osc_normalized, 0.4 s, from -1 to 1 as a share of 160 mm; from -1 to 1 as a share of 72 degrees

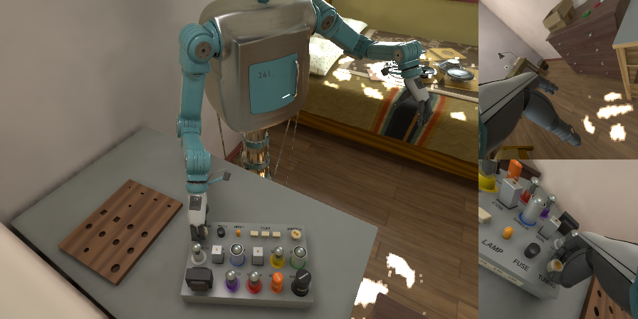R 398 -425 70, 3 -1 -100, 81 -59 3, 20, tips 14 29 124, 24 64 126, 6 64 124. L 395 424 205, 0 0 -100, -100 0 0, 96, tips 15 12 123, 21 -106 124, 4 -106 125. Base. Camera 862 -517 816, -64 32 -70, 47 88 -3

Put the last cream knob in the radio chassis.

[0.021, -0.010, 0.100, 0.000, 0.000, 0.000, 0.50, -0.023, -0.155, 0.049, 0.014, 0.089, 0.024, 0.001, 0.078, 0.025, 0.000, 0.000, 0.000, 0.000, 0.000, 0.000, -1.00, 0.000, 0.000, 0.000, 0.000, 0.000, 0.000, 0.000, 0.000, 0.000, 0.000, 0.000, 0.000]
